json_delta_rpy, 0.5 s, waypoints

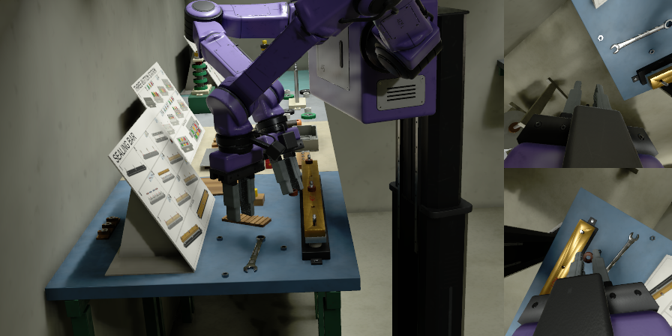R 266 94 141, -15 36 -92, 93 38 -1, 19. L 420 260 172, 0 0 -100, -87 -50 0, 26. Base. Camera 686 1449 655, -23 -92 -31, -96 26 -6

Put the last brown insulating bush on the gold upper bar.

{"right": {"position": {"x": -28.1, "y": 45.2, "z": -7.3}, "rotation": {"roll": 0.5, "pitch": -0.3, "yaw": 5.5}, "grip": 0.15}, "left": {"position": {"x": 0.1, "y": -0.3, "z": -0.2}}}
